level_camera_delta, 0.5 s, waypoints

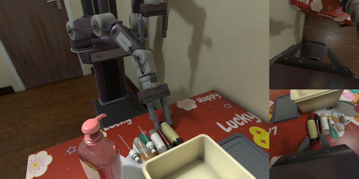R 82 451 435, 25 80 -55, -91 0 -42, 41. L 77 224 784, 0 100 0, -91 0 -41, 110. Camera 1147, -3 55 83, 100 6 0

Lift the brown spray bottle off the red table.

R500494500500500500488 L501500498500500500460
